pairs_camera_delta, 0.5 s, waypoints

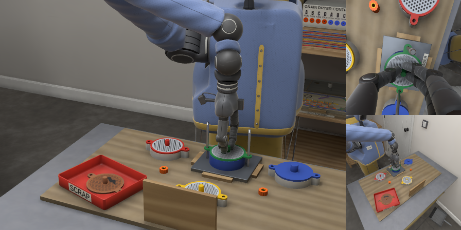R 160 89 1720, 1 91 41, 31 -39 87, 5, tips 0 -16 177, 15 7 176, -15 16 178. Base. Camera 874, -1 -91 -41

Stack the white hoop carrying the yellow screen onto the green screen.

position x=+0 y=+1 z=+0 rotation rx=+0.0 ry=+0.2 rz=+0.4 grip=+55 thumb thumb_x=+0 thumb_y=-30 thumb_z=+0 index index_x=+0 index_y=+35 index_z=+2 middle middle_x=+0 middle_y=+29 middle_z=+0 | base forward=+1 left=+0 turn_left=+0.0
